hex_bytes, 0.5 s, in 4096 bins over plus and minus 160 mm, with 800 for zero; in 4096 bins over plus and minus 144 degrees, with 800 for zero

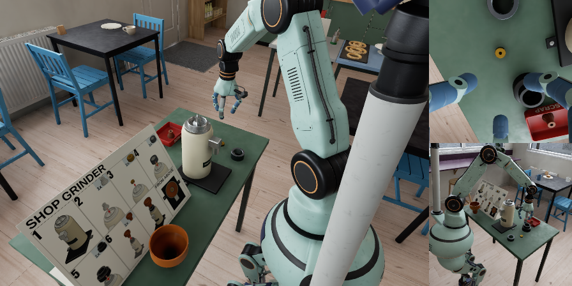R 73 563 876, 1 100 -1, -97 1 -25, 55, tips 0 -36 146, 31 18 147, -30 18 147. Base. Camera 742, 4 64 77, 100 -6 0

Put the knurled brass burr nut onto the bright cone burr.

7F1800E4F7FD8058CF9C5800800800800800800800800800800800800
